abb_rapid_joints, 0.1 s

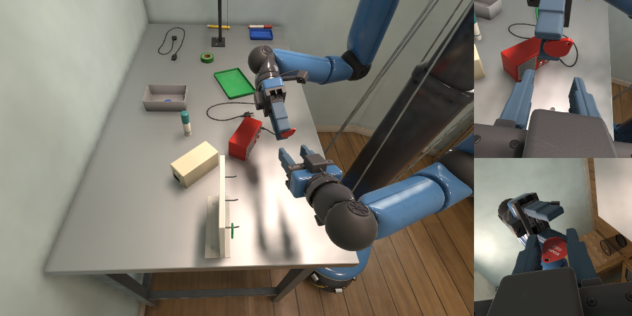R joints 17 -13 118 75 -91 24, 416 -92 201, 33 91 -26, -22 -19 -96, 32. L joints -7 11 93 73 -106 -82, 425 -33 182, -32 -88 -34, -94 34 0, 43. Torso joints 757. Base. Camera 738 192 615, -35 -51 -79, -85 53 4
T_ROB_R: MoveAbsJ [16.8,-12.5,118.1,74.8,-90.9,24.3], vmax, fine, tool0;
T_ROB_R: g_MoveTo 32.0;
T_ROB_L: MoveAbsJ [-7.1,10.5,92.8,72.8,-106.5,-81.6], vmax, fine, tool0;
T_ROB_L: g_MoveTo 43.4;
Set_torso [756.8];
Set_base [0.0,0.0,0.0];

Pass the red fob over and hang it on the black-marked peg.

T_ROB_R: MoveAbsJ [16.9,-12.5,118.1,74.8,-91.0,24.3], vmax, fine, tool0;
T_ROB_R: g_MoveTo 28.7;
T_ROB_L: MoveAbsJ [-8.8,10.2,93.9,72.7,-105.1,-80.3], vmax, fine, tool0;
Set_base [0.0,-0.1,0.0];
